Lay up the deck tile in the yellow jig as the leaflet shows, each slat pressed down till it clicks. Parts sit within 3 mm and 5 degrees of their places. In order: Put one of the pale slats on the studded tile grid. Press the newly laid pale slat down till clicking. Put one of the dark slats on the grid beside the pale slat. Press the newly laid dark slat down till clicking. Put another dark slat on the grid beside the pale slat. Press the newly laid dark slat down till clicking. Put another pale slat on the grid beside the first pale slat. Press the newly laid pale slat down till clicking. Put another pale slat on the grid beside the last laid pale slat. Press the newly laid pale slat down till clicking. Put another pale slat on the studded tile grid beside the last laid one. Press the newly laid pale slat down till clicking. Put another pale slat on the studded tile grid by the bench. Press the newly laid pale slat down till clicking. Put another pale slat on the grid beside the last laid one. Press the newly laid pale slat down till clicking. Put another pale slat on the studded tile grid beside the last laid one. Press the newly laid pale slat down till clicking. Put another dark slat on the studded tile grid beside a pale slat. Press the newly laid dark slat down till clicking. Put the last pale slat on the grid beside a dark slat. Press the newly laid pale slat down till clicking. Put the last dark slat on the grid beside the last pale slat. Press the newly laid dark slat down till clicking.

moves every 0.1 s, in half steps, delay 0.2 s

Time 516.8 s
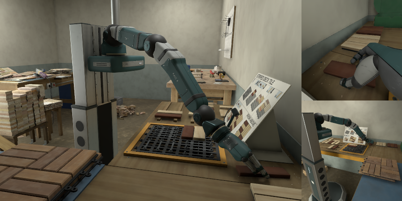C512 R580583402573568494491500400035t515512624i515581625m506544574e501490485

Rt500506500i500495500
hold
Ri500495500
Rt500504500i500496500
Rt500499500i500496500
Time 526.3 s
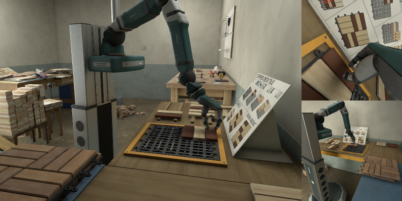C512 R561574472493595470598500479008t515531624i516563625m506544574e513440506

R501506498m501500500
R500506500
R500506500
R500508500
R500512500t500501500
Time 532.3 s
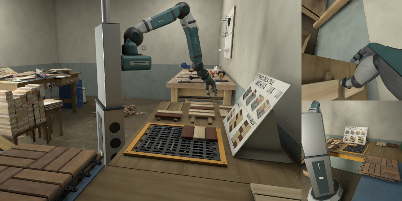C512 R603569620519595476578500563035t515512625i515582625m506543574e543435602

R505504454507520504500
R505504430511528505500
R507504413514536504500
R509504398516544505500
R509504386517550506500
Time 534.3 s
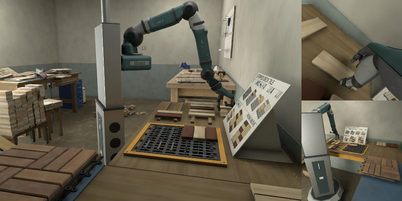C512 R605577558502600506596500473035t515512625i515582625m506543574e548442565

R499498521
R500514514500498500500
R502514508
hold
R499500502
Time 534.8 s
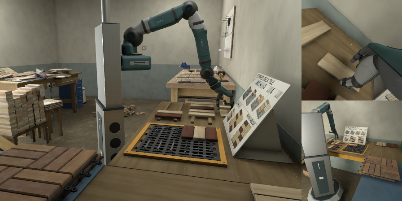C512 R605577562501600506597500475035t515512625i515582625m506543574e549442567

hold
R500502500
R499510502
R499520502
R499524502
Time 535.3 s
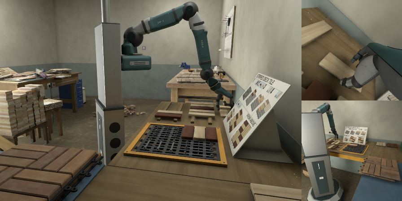C512 R605578562501600506597500475035t515512625i515582625m506543574e549443567

R500522500
hold
R500504500
Rt500507500i500495500
hold
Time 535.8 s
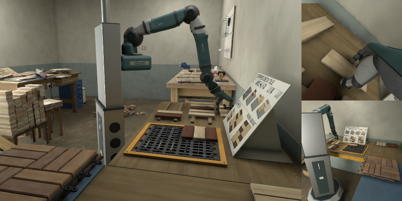C512 R605583563501600506597500475035t515512625i515582625m506543574e550446567

Ri500495500
Rt500505500i500495500
Rt500499500i500499500
Rt500504499i500495499m500500499
Rt501509498i501490498m500500497
Rt501514497i501487498
Rt501513498m500500497
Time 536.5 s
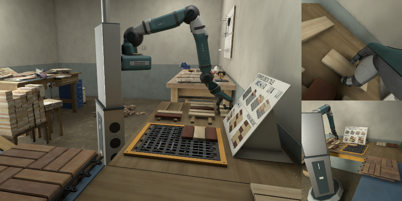C512 R605583563501600506597500475026t515519624i515575625m506543572e550446567

Rt500514498i501487498m500500497
Rm500500497
Rt501513498m500500497
Rm500500497
R500494500
R500476500m500500497
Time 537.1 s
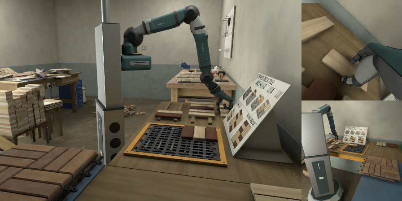C512 R605583563501600506597500475025t515519624i515575625m506543568e550446567

R497456498501502498500
R490446482503508499500
R478450463504514500500m500501498
R463458435507526500500
R449466407510536499500
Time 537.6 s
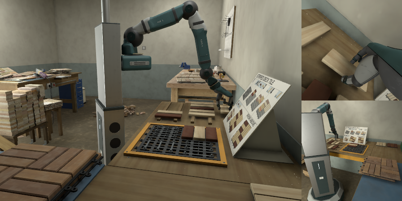C512 R604574560502600508596500471025t515519624i515575625m506544565e546437565

R440474392512542500500
R436480387512546500500
R433484383513548498500
R431488380513548498500
R431490380511548497500
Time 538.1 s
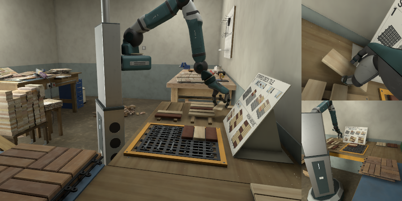C512 R589566535508598516579504439025t515519624i515575625m506545563e536429549

R431490380512548496500
R429492379510550495500
R428494378510548495500
R427496379510548495500
R428496380509548494500
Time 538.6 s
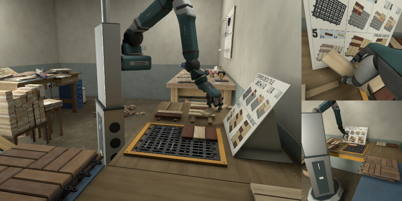C512 R571563504521595521544510411025t515519624i515575625m506545563e523427533

R428498380509546494500
R427500382509546494500
R427504382507544493500t500513498i502487498m500501499
R428508385507542493500
R434512398507538493500
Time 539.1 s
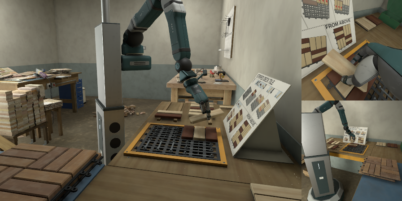C512 R553562473536592517503518402025t515519624i515575625m506545563e510429519

R445516414504530493500
R461522438502520497500
R475524464501512498500
R487516483
R494504494498502499500
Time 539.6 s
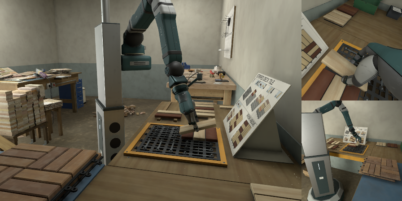C512 R540566452545588511477523406026t514519624i515575625m506545562e503437511

hold
hold
R509506494
R517512487499502497500
R514518492
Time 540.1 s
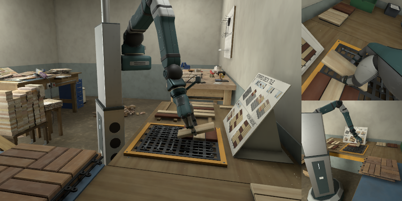C512 R539568450546588509475523406026t514519624i515575625m506545562e503438510

R506522499
R503524502
R505526503498500499500
R504524505
R501520506
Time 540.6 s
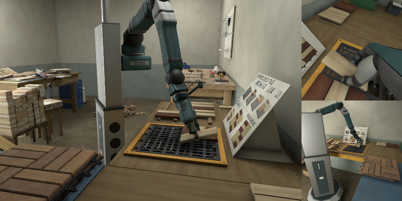C512 R542573449548588509475523406026t514519624i515575625m506545562e505444508

R501510503
hold
hold
R502502501500502500500t502513498
R502502501499502497500
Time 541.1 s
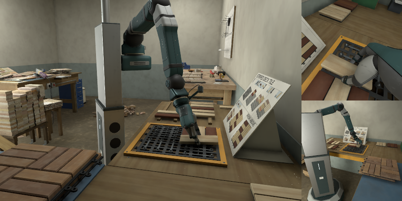C512 R542577450548587509475523406026t514519624i515575625m506545562e505446507

R503504502
R503506502
R502504501
R500502500
hold
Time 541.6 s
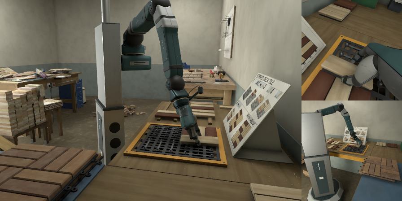C512 R543578450549587508475523406026t515519624i515575625m506545562e506447507

hold
Rt501510499i501490499
Rt500503500i500497500
Rt500499500i500501500
Rt500497500i500503500
Ri500503500
hold
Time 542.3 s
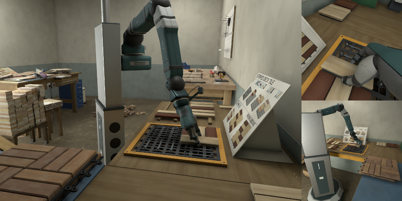C512 R543578450549587508475523406028t515517625i515576625m506545562e506447507

Rt500499500i500503500
hold
Ri500503500
R502500501i499503500
Rt500496500i499506500m500499502
Ri499507500m500498506
Rt500497500i499507500m500498507
R500502500i499507500m500499507
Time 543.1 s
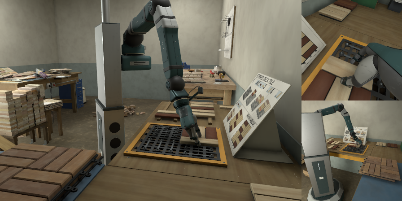C512 R543578450549587508475523406033t515514625i515579625m506545563e506447507

R500500500m500500506
R500486500500500500500m500500505
R499474497497500498500
R499480502488502493500i500497500
R497494505480502487500t501506500i501494501
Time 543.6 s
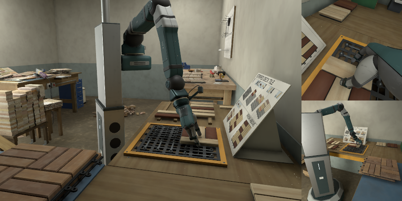C512 R543576450549587507475522406037t515512625i514586625m506543573e505445508

R499502506473502486500t501512500i501487500
R499502506473502483500t500511500i500488500
R499502506476502485500t500510500i500488500
R497502505481502488500i500491500
Rt500503499i501495499
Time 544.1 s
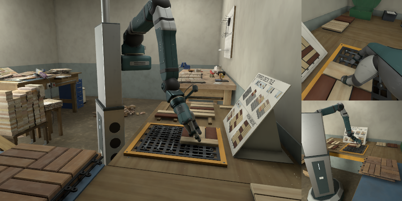C512 R542574450559580489475505403021t515522625i515574625m506543574e506449507

Rt500503500i500495500
Rt500503499i500496499
Rt500508498i500492498m500500498
Rt500501500i500498500m500501500
R500502500t500504499i500496499m500500499
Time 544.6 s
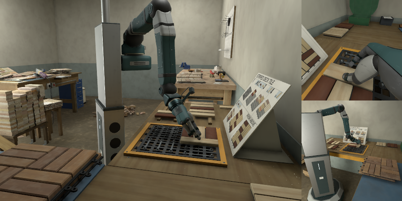C512 R542574450562577484474500403011t516528624i515565625m506543574e506450506

R500506500t500498501i500502501m500500501
R500506500498500499500t500505499i500496499m500500499
R502506501t500499500i500501500m500500501
R502506501t500505499i500495499m500500499
R500506500t500496501i500503501m500500501
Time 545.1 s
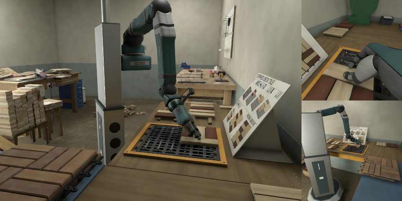C512 R542575450562577483474500403005t515532623i516562624m506543573e506452506

R500506500m500500501
R500508500i499504501
R499510502
R499516502
R500520500502500501500t498497501
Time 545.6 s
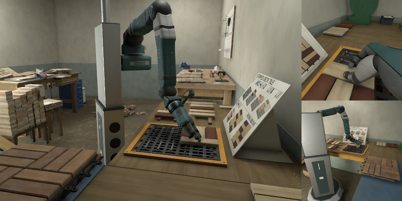C512 R543577450562576483474499403007t516531624i516563625m506543574e506453505

R500524500i499502501
Rt497496501
Rt497492501i499507501
R501514503t496491501i499508501
R501502503t495490501i498510501
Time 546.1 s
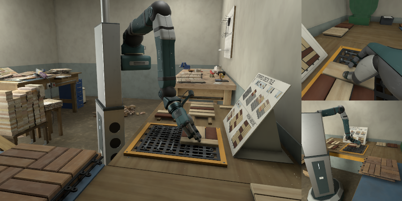C512 R542577450562576482474499403007t517531624i516562625m506543574e506454505

R502490501t495489501i498510501
R500482500t495491501i498508501
Rt499498500i500500499
Rt502503500i501496500
R500498500t503505499
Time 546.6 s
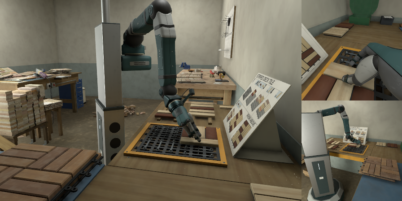C512 R543575450562577483474500403023t513520625i514573626m506543574e506451506

hold
R501498503t501496500i500505500
R508496521497492505500t500488500i500512499
R517492546494484510500
R526488572489474514500
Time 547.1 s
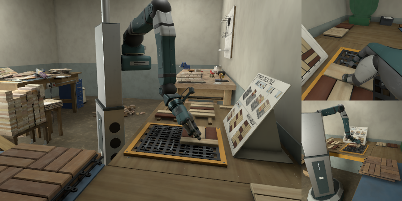C512 R543574451562577484475499403020t515522624i515571626m506543574e507450507

R532484593484468518500i500503500
R539484609483460520500
R541484620482456522500
R541486624479454522500
R542490627477452521500
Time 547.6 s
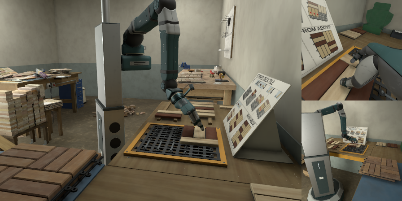C512 R550571474552585490505485401035t515512624i515581625m506543574e516443515

R540492628477450519500
R537492631477450519500
R534494631475448517500
R532498630476448516500
R529500628475448513500
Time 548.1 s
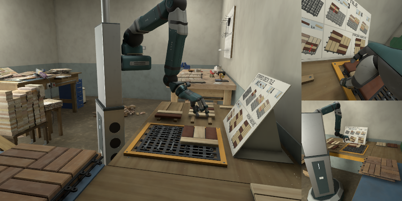C512 R559568508538592490552470420035t515512624i515581625m506543574e530441529

R526498629474446512500
R523500627473446509500
R521502626474446508500
R519502625474446508500
R516504625474446505500
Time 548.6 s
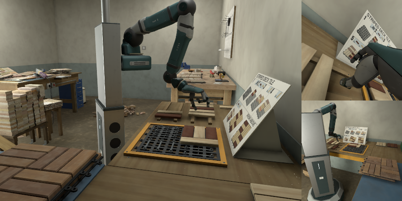C512 R565567541532593483586463464035t515512624i515581625m506543574e544444550

R515506624473446502500
R513506623474446500500
R509508626473446498500
R508510625472446497500
R507512626473446495500
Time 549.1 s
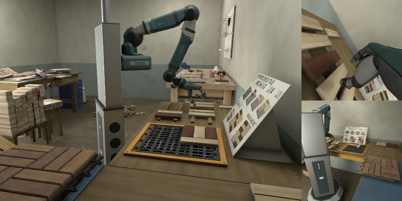C512 R570568573539589476591465519035t515512624i515581625m506543574e551447576

R503514624474448493500
R502516614476454492500
R500516599481460493500
R499514577485470493500
R499510556490478496500
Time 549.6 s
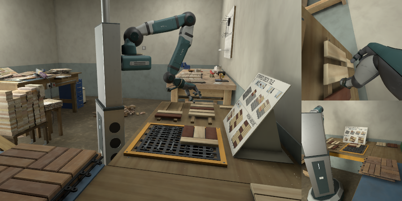C512 R572571603555580477569471566035t515512624i515581625m506543574e550451602

R500506531
R498502511500496500500
hold
hold
R502514501
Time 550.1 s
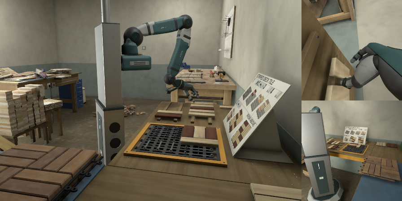C512 R572573613560577479559474576035t515512624i515581625m506543574e549452607

R503528502
R504528509500498500500
R500518519500494500500
R498508529500492500500
R498502537500492500500
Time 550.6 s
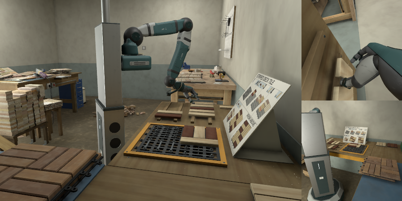C512 R573578614560577480558474577035t515512624i515581625m506543574e549457609

R501500536500492500500
R504496528500494500500
R504484512497496501500
R511474497492500505500
R530482481484500511500
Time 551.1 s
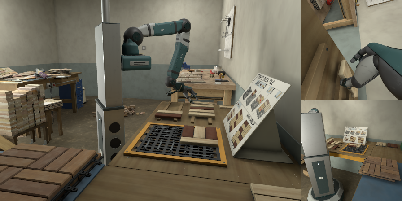C512 R573578622562577484553475581035t515512624i515581625m506543574e547455614

R547496473474498515500
R549500474473498516500
R540500478479498515500
R522500488
R508500495496500502500
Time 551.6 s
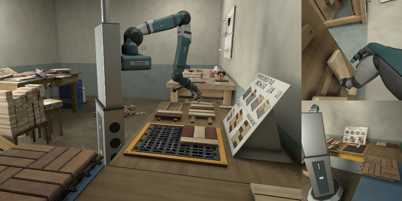C512 R583575616553579470553496585035t515512624i515581625m506543574e546443607

hold
hold
R497510501499498497500
R496520502498496496500
R498522503498496496500
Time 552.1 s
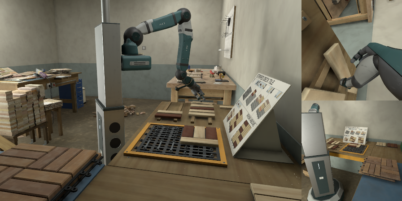C512 R584575615552579468553500585035t515512624i515581625m506543574e546444606

R499520502
R500512500
R500504500
hold
Rt500506500i500495500
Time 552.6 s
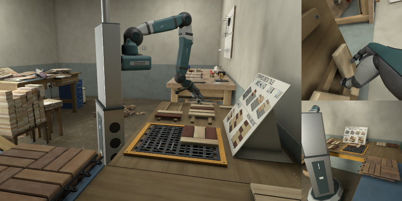C512 R584580616554578468551500586035t515512624i515581625m506543574e547448607

hold
Ri500495500
Rt500504500i500495500
Rt500504500
Rt500501500i500498500
Rt501506499i501494499m500500498
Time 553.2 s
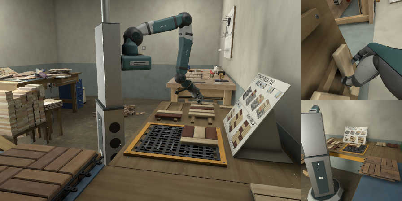C512 R584580616554578468551500586026t515518624i515575625m506543573e547448607

Rt501511498i501489498m500500497
Rt501513498i501488498m500500497
Rt501514498i501487498m500500497
Rm500500497
Ri501487498m500500497
Rm500500497
R501496498
R499478494502502501500m500500497
R496460483503506502500
R491458454509518505500m500500497
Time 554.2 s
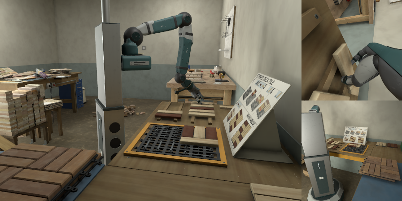C512 R584578615553578468552500586025t515519624i515575625m506543567e547446607

R482466423513532510500
R477470396519542512500
R474470383520550510500t500513498m500501499
R473472377521554511500
R472476374521556511500
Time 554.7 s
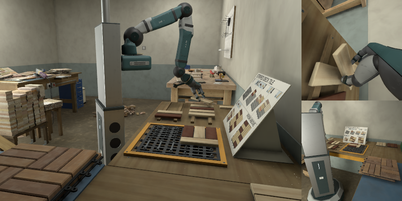C512 R578569594536587466576494565025t515519624i515575625m506544564e545435592

R473478377521556508500
R473480377520556505500
R473484377520556505500
R471486379518556504500
R470486381520558503500
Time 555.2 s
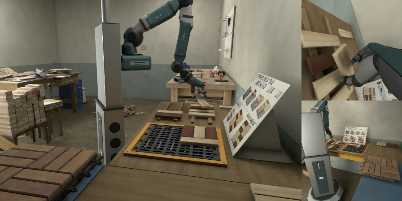C512 R569564563513595472598492516026t515519624i515575625m506544563e540427568

R470486381521558501500
R470488378519558500500
R468490377518556497500
R466490376518556497500
R465490375519558495500
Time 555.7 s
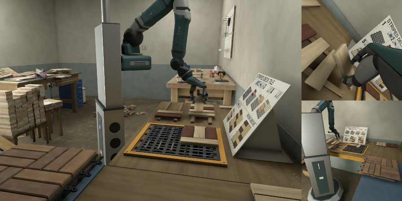C512 R560560533502599488592494462026t515519624i515575625m506544563e529422547

R463492374518558494500
R462492371518556494500
R460492367519556493500
R458492366517556492500
R458494366517554492500
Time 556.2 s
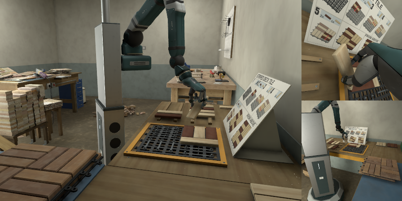C512 R551558501506600506559501419026t515519624i515575625m506544563e515420532

R458496366515554491500
R457498368515552488500
R456498369514550490500
R456502369514548490500
R457504372514546490500
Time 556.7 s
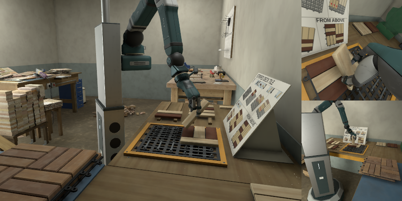C512 R541557467522597515514512402026t515519624i515575625m506544563e504424520

R460506386511540490500
R466506403508534491500
R473510429504524493500
R482510453503516495500
R491506476
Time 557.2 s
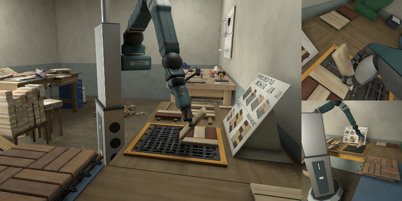C512 R532559439535592515482522404026t515519624i515575625m506544563e497435510

hold
hold
R497500501
R498502499
R500514500498502499500
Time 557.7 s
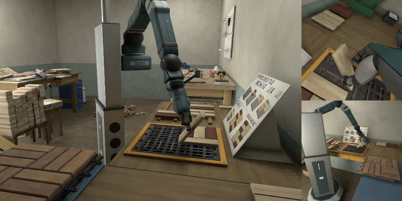C512 R531560436537592514479523405026t515519624i515575625m506544563e497437508

R503524499499504497500
R512528500
R521528501499502497500
R528528501498502496500
R529532502498500496500
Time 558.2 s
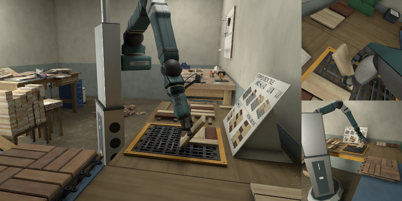C512 R534566436539591513477523405026t515519624i515575625m506544563e498441506

R523536505499500497500
R516536505499502497500
R510532506
R506524506498500499500
R502512504
